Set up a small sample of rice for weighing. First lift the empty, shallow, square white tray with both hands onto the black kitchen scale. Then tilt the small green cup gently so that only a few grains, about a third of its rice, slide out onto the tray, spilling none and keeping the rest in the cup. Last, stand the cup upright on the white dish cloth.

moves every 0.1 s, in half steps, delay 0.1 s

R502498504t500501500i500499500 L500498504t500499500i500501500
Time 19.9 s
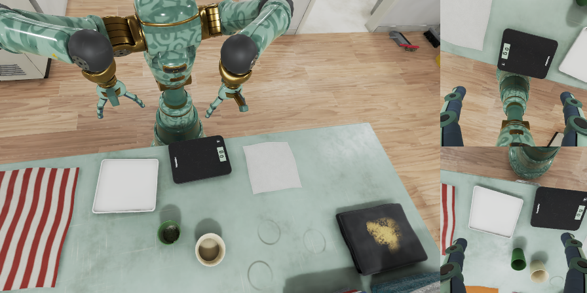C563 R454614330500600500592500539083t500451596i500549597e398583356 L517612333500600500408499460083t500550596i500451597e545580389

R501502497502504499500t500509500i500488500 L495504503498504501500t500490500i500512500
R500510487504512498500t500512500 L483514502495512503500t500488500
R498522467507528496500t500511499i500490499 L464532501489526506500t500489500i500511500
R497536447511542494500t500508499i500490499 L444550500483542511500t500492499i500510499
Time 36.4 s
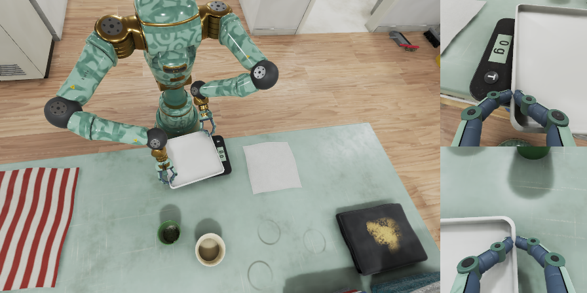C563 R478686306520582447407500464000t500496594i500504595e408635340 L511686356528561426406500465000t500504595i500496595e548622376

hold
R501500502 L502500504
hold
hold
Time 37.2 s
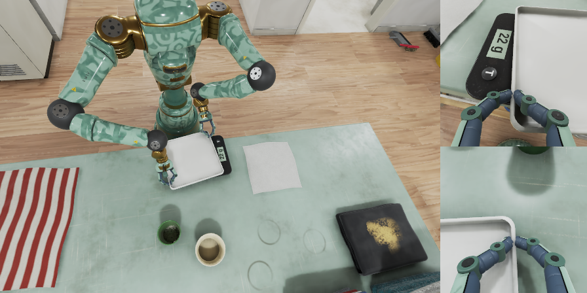C563 R478687306520582446407500464000t500495595i500504596e408638340 L511687356528562426406500465000t500505595i500495596e546621375

R501480502t500496500i500505500e499506503 L504480498t500504500i500496500
R500472500499498498500t500499500i500502500e495504503 L511468494502498499500t500512500i500489500
R495466487495490494500t500492500i500509500e483496507 L540466490508488494500
R489466470487480489500t500480501i500520501 L572468487515478490500t500506501i500494501
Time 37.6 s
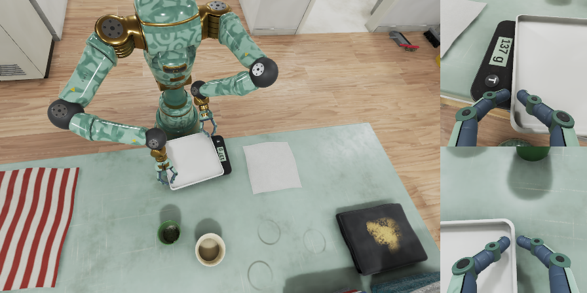C563 R477683305522581446407501463006t500491595i500508596e406638342 L513682354530562428407501463014t500513596i500488596e550615377

R484474457480470483500t500469501i500531501 L596472490523470492500t500513501i500486501e566460560
R481482447477464478500t500469501i500534500 L612476498529468496500t500523501i500476501e583486585
R481484442476462476500 L618476510530468502500t500530500i500469500e594506609
R482486444475462479500t500488499 L614476519529472507500t500520499e576512609
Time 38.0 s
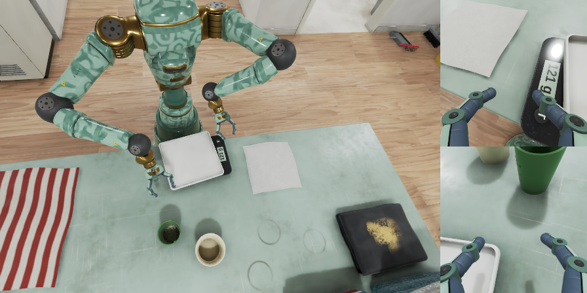C563 R474677295546568443419506442072t500458597i500541598e397635346 L536677353547572449418515445053t500533598i500469598e567610395

R485488458480472483500 L586480522521480509500t500511498e547512586
R490492472487482489500i500502500 L556484520511488508500t500504499e528512562
R493494479491484491500 L543488518508492507500e519508549
R496494484493484490500 L541488517508492507500
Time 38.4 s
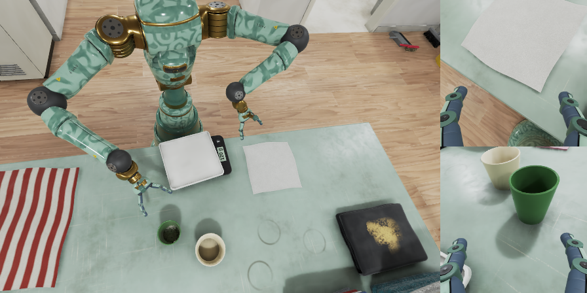C563 R471675286564555446433506426083t500450596i500549597e396633346 L553673357548581466425518436083t500549596i500451597e575612411

R497494486493484490500 L541488517508492507500
R491494478490488494500 L539488518506492508500
R490492476488490495500e505524502 L538486521504492512500
R495492482490488494500e505544506 L537486523504494512500
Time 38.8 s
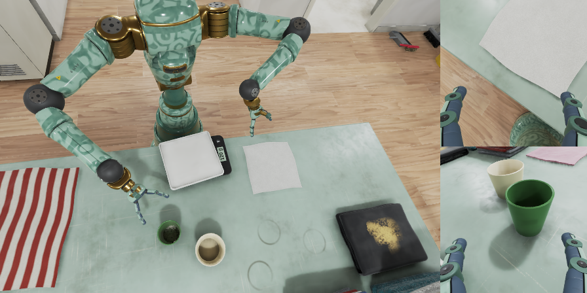C563 R470674280572548449441504420083t500450596i500550597e397632345 L562671360544586474428517433083t500550596i500451597e578612421

R493492483491486491500e507550510 L538486525503494510500
R492494481491486491500 L538486525503494510500
R492492481491486491500 L544482531502494512500
R493494483491486491500 L561472547499492519500
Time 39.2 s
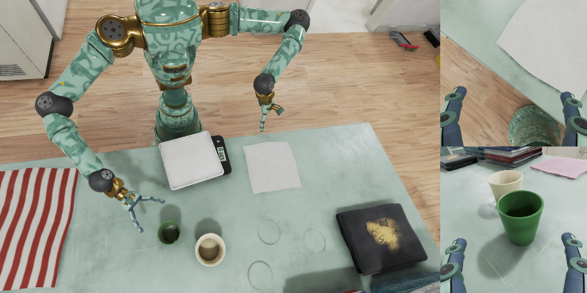C563 R468673276579540454449502414083t500450596i500549597e399641346 L571668366538590478430512430083t500550596i500451597e579613433

R494494485492488493500 L567468555495490521500
L552474547495494516500
L531484529496496509500
L512492514497498504500
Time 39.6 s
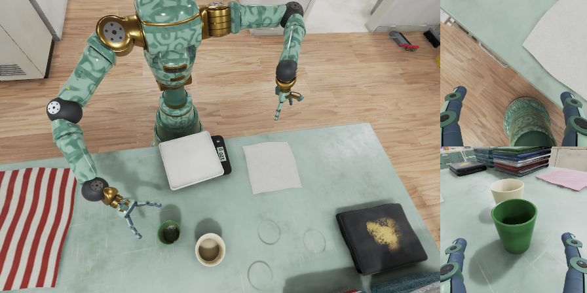C563 R468672273584535458455500411083t500450596i500549597e402644346 L583662376527594477433501426083t500550596i500451597e578618449

R498500501
hold
hold
hold
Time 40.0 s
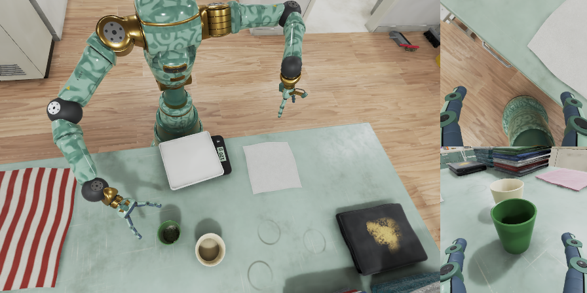C563 R468672273584535458455500411083t500450596i500549597e402644346 L584662376526594476433500426083t500550596i500451597e578618450

hold
L497500499
hold
L496498502
hold
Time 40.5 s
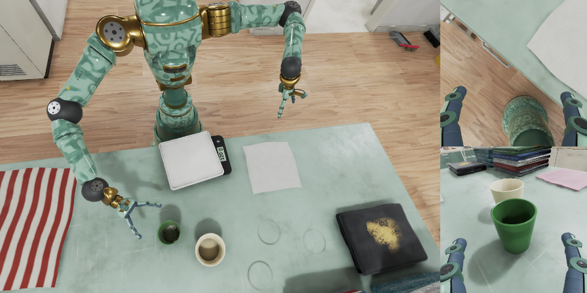C563 R468672273584535458455500411083t500450596i500549597e402644346 L583662376526594476433500426083t500550596i500451597e578618449

hold
R506502499
R515510494
R527522488
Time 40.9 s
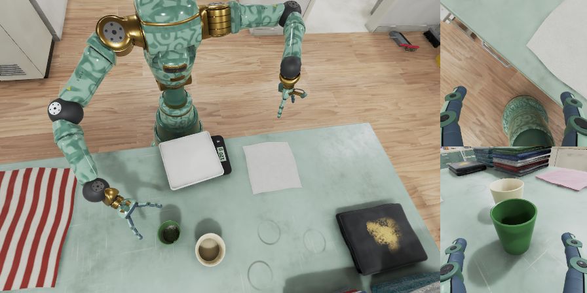C563 R469673272584535458455500411083t500450596i500549597e404645345 L583662376526594476433500426083t500550596i500451597e578618449

R536528483t500504500i500496500
R537526485t500504501i500494502
R532520488t500510503i500485504
R530514489t500501500i500498500
